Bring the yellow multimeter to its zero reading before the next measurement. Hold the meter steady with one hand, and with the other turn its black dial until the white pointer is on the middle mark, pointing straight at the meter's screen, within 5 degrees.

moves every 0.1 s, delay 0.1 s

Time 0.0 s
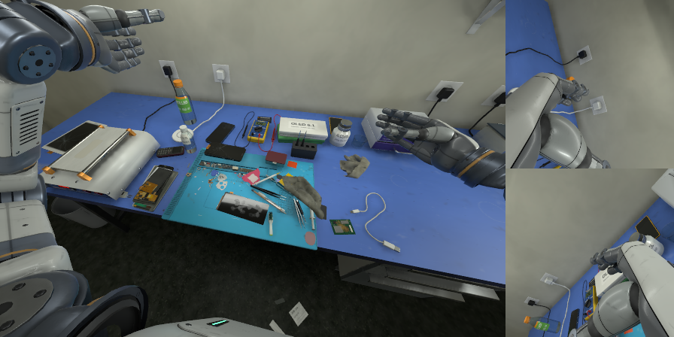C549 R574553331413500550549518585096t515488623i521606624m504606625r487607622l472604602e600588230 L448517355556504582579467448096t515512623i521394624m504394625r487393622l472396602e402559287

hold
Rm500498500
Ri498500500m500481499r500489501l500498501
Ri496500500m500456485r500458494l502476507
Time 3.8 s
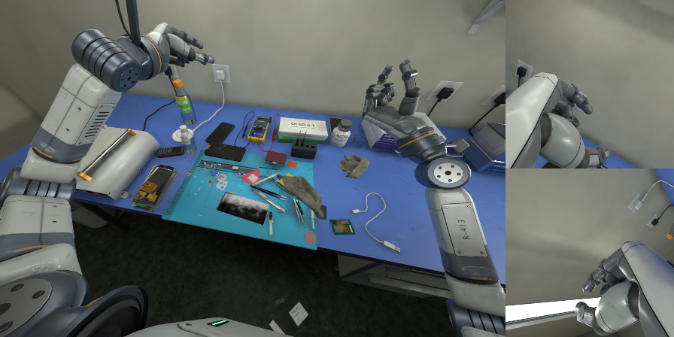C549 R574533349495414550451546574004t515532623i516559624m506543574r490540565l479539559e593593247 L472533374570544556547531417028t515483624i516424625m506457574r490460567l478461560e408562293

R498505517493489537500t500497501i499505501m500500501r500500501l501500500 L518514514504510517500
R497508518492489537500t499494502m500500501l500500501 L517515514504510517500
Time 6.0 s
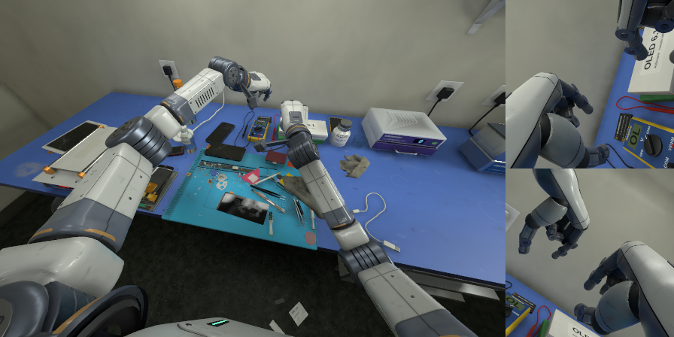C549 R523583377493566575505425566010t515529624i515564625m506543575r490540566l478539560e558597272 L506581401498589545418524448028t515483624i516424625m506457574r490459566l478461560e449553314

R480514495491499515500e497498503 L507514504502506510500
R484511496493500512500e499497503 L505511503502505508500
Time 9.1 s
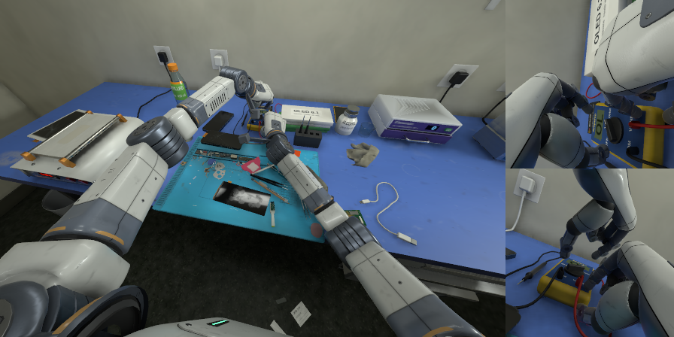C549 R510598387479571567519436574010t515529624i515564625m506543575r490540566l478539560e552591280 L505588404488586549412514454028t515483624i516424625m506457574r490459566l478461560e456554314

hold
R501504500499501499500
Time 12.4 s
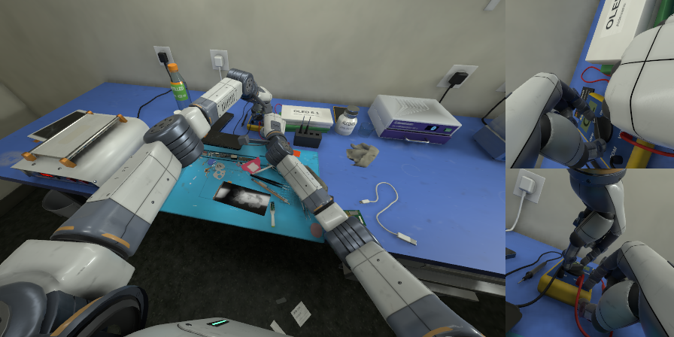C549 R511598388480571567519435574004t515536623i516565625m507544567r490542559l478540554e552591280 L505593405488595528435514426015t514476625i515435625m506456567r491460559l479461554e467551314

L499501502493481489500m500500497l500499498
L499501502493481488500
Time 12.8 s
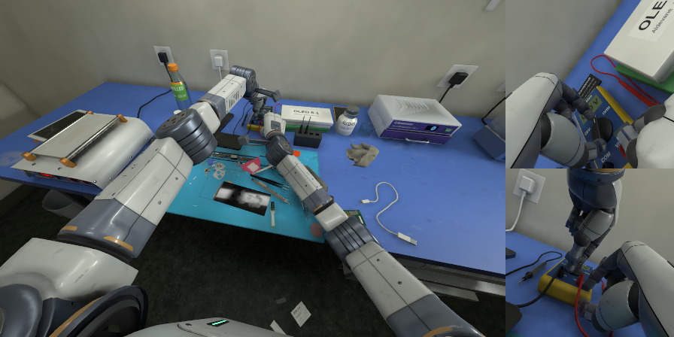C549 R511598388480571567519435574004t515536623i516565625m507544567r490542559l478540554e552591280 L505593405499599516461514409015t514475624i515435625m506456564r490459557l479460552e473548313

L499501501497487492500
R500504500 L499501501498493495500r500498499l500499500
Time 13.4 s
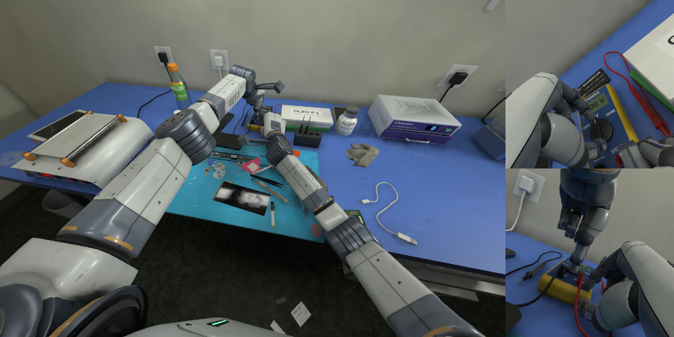C549 R511598388480571567519435574004t515536623i516565625m507544567r490542559l478540554e552591280 L505593405507599513477514404015t515475624i515435625m506455563r490457556l478458551e470550314

R500501499i500495499 L500501500t501491498i501506498
R500496498t500496501i500498499m500500501r500500501l501500501 L500499500t500497500i500502500
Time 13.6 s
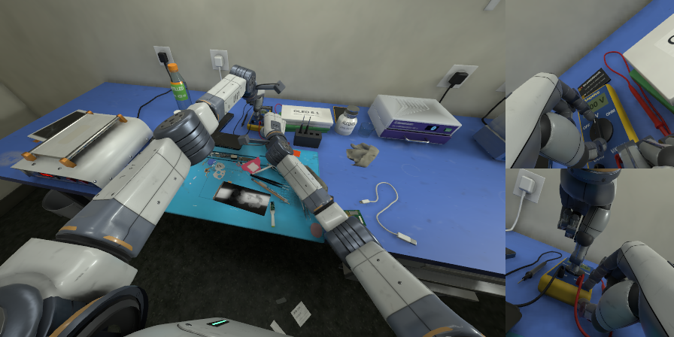C549 R511598388480571567519435574004t515536623i516565625m507544567r490542559l478540554e552591280 L505593405507599513477514404015t515475624i515435625m506455563r490457556l478458551e470550314

R500489498t500489501i500505500m500500505r500500502l501499504 L499492500t500501500i500499500
R501481498t500485502i500511501m500500504r500497504l500499503 L499484499500500500500t500503500i500497500
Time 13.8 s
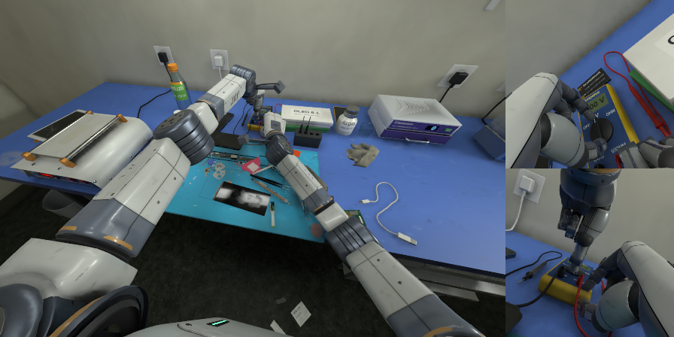C549 R511597387481572567519436574004t515534623i516563624m507544567r490542560l479540554e552590280 L505592405507599513477514404015t515475624i515435625m506455563r490457556l478458551e470549313

R503479495t500487501i500511501r500497504 L497480496503500499500t500507500i500492500m500500501r500501501l500500501
R505479493m500500502r500498503l500500502 L495480494505500499500t500514500i500484501m500501505r500502504l501502503
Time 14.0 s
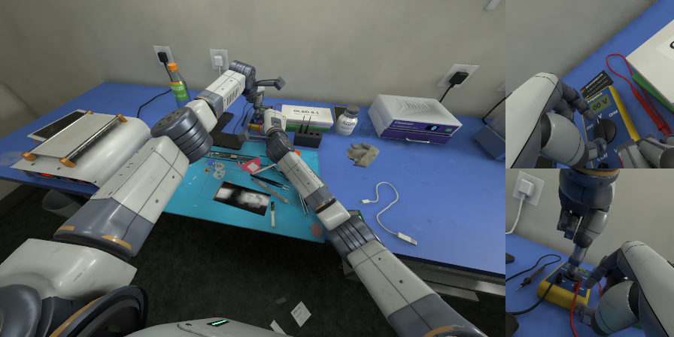C549 R511592386481572567519436574018t515524624i516571625m507544570r490540562l478539557e554589281 L505588405507599513477515404018t515477624i515433625m506455563r490457556l478458551e465549314

R505479492m500500504r500500502 L492481493506499499500t500511500m500502507r500501503l500501503e463500502
R509477488r500501501e515496501 L491478489508499498500i500491500m500501507r500501506l501502505
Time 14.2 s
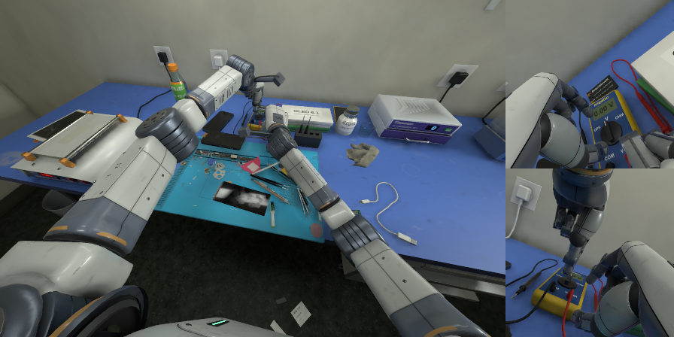C549 R512588384481572567519436575025t515520624i516575625m507543572r490539564l478539558e556589281 L504583403508598518478519404030t515485625i515423626m506456566r490458558l478459553e457549315

R512475483r500501501l500500502e519496499 L488476484509500498500m500500506r500501505
R514475479r500501501 L484476481510500498500m500499504r500500504l500500503
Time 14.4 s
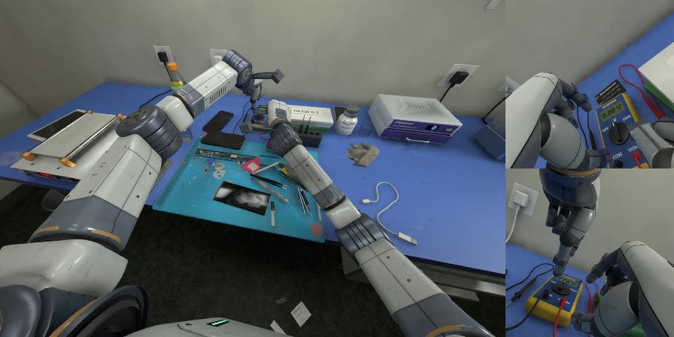C549 R514583381481572567519436574025t515519624i516575625m507543574r490539565l478539558e560588281 L501578401509596525479526406036t515489624i515418625m506457570r490459561l478460556e447549314

R515478478 L483478480510500498500r500500502l500500502
R514482480e520497496 L485482482508500498500m500500501r500500502l500500502
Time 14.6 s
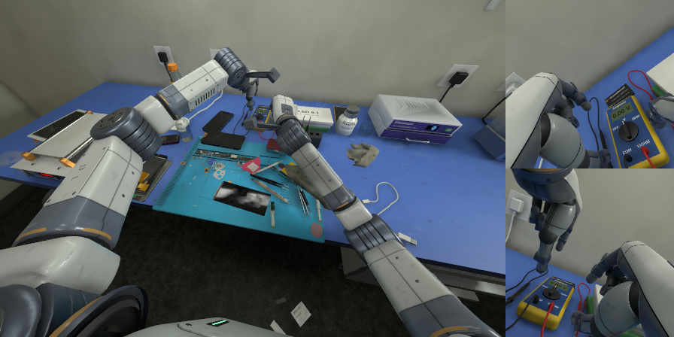C549 R517577377481572567519436574026t515519624i516575625m507544574r490540566l478539560e564588280 L498573397510594532479534408037t515489624i515418625m506457573r490459564l478460557e437549312

R511487484e518495497 L488486485506500498500m500500501
R507492491 L493492491504500499500
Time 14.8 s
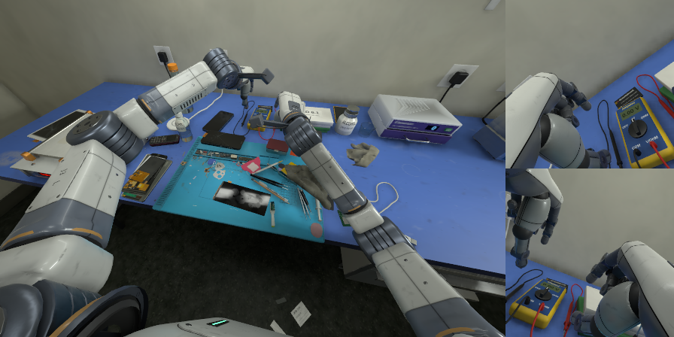C549 R520573372481572567519436575026t515519624i516575625m507544574r490540566l478539560e568587279 L495569393512592538480540410037t515489624i515418625m506457574r490459565l478461559e432549310

R502497497 Lr500501501
hold
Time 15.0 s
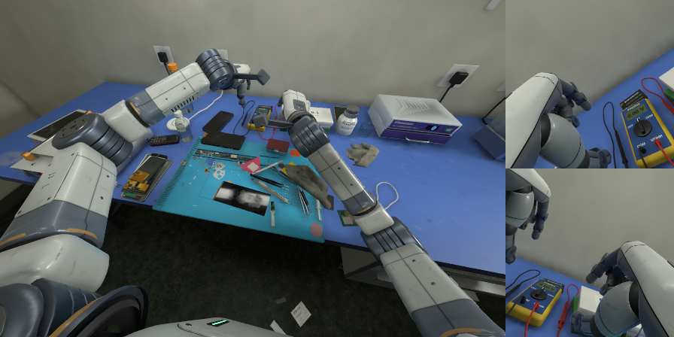C549 R521572371480572567519436575026t515519624i516575625m507544574r490540566l478539560e569587279 L493568392512591540480542411037t515489624i515418625m506456574r490459565l478461559e431550310

hold
hold
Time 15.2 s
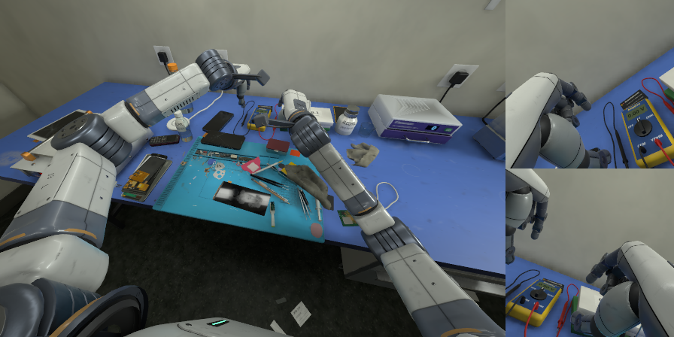C549 R521572371480572566519436575026t515519624i516575625m507544574r490540566l478539560e569587279 L493568392512591540480542411037t515489624i515418625m506456574r490460566l478461559e431550310

hold
hold
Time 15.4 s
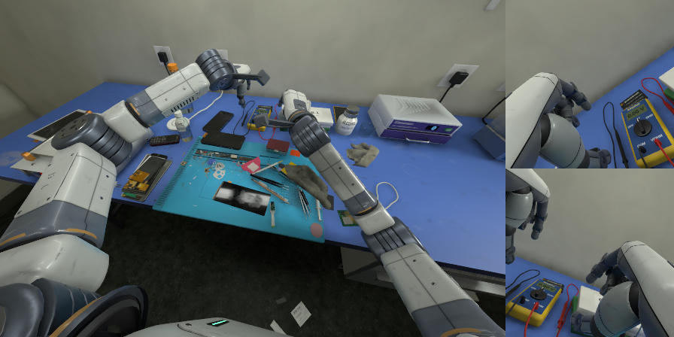C549 R521572371480572566519436575026t515519624i516575625m507544574r490540566l478539560e569587279 L493568392512591540480542411037t515489624i515418625m506456574r490460566l478461559e431550310

hold
hold
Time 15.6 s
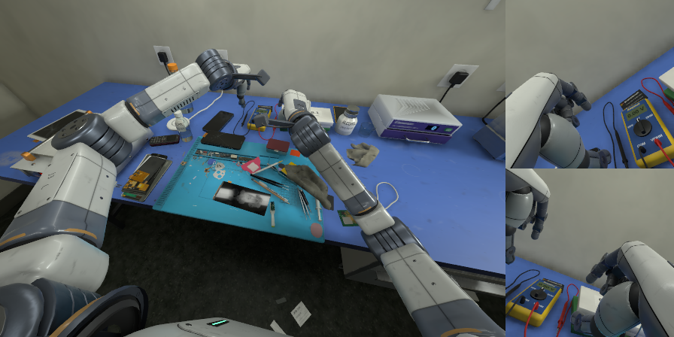C549 R521572371480572566519436575026t515519624i516575625m507544574r490540566l478539560e569587279 L493568392512591540480542411037t515489624i515418625m506456574r490460566l478461559e431550310

hold
hold
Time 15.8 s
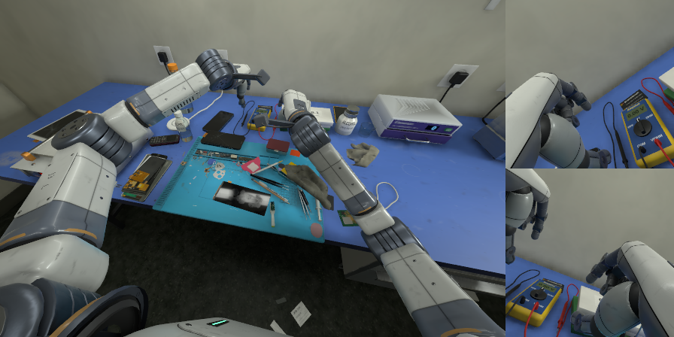C549 R521572371480572566519436575026t515519624i516575625m507544574r490540566l478539560e569587279 L493568392512591540480542411037t515489624i515418625m506456574r490460566l478461559e431550310

done
